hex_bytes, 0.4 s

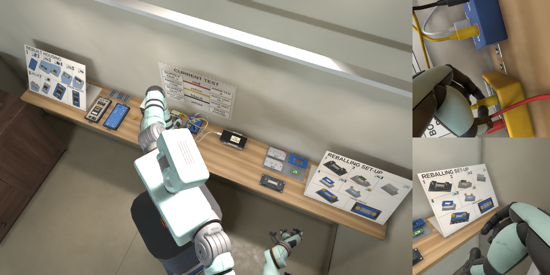R 372 1328 269, 2 72 69, 100 -5 2, 14, tips 14 21 90, 14 58 92, 6 36 63. L -180 1547 946, -49 54 68, -77 8 -63, 0, tips 12 -30 90, 15 -47 92, 6 -38 53. Base. Camera 1592, 1 88 47, 100 -1 0

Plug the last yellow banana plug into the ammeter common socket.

7FC7FE7FB800800800D3380080080080080080080080080081F8058107F27F480CFFF800800800800800800800800800800800800
